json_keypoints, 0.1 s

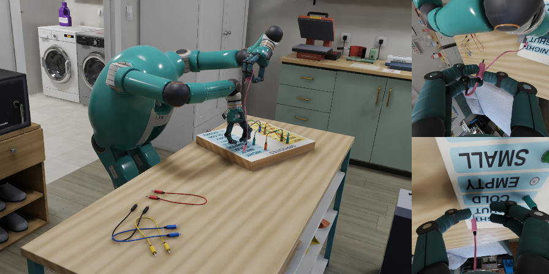R 549 -38 73, 28 -11 -95, 35 94 0, 29, tips 0 -23 130, 12 23 131, -12 23 131. L 573 -49 353, -7 -73 -67, 31 63 -71, 1, tips 0 12 130, 12 -10 132, -12 -3 129. Base. Camera 1202 -1532 705, -45 82 -35, 87 50 6
{"right": {"points": [515.7, -25.5, 187.8, 540.5, -61.2, 73.3, 557.5, -15.4, 73.1], "thumb": [0.0, -23.3, 130.0], "index": [11.5, 22.6, 130.8], "middle": [-11.5, 22.6, 130.8]}, "left": {"points": [581.2, 38.7, 434.3, 576.0, -42.9, 345.8, 569.3, -56.1, 360.9], "thumb": [0.0, 11.9, 129.6], "index": [11.5, -10.3, 132.3], "middle": [-11.5, -2.5, 128.8]}, "base": [0.0, 0.0, 0.000]}

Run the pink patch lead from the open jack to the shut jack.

{"right": {"points": [515.8, -25.6, 187.8, 540.6, -61.4, 73.3, 557.6, -15.6, 73.1], "thumb": [0.0, -23.2, 130.0], "index": [11.5, 22.7, 130.8], "middle": [-11.5, 22.7, 130.7]}, "left": {"points": [581.2, 38.7, 434.3, 575.8, -43.2, 346.2, 569.5, -55.7, 360.5], "thumb": [0.0, 6.3, 126.1], "index": [11.5, -2.3, 128.2], "middle": [-11.5, -2.0, 128.4]}, "base": [-0.1, 0.0, 0.000]}
